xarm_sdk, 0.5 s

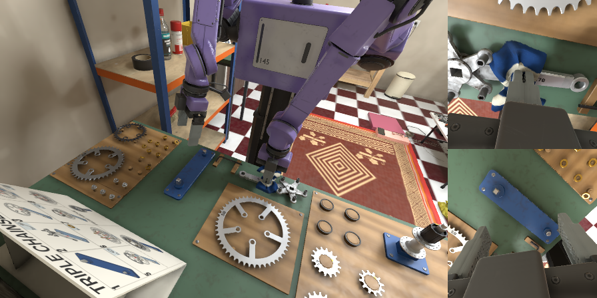R 421 -192 172, 15 -12 -98, -63 -78 0, 94. L 341 67 24, 0 0 -100, 2 -100 0, 3. Base. Camera 840 99 546, -70 -28 -65, -43 90 8
right.set_servo_cartesian([421.3, -192.2, 171.6, 179.9, -11.3, -38.9])
right.set_gripper_position(850)
left.set_servo_cartesian([340.7, 67.1, 24.5, 179.9, -0.2, 1.1])
left.set_gripper_position(25)
base.move(0.0, 0.0, 0.0)

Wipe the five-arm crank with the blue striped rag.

right.set_servo_cartesian([421.6, -193.5, 171.1, 180.0, -11.2, -38.9])
left.set_servo_cartesian([342.5, 7.2, 23.5, 180.1, -0.1, 1.2])
left.set_gripper_position(46)
